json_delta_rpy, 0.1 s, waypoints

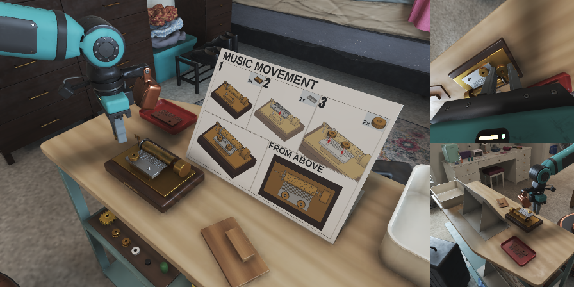R 653 -57 869, 0 1 -100, 16 99 1, 23. Camera 443 -643 1304, 52 59 -62, 75 -66 1

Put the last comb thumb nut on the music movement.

{"arm": {"position": {"x": 4.4, "y": -78.6, "z": 0.8}, "rotation": {"roll": -0.4, "pitch": -0.2, "yaw": 15.7}, "grip": 0.00}}
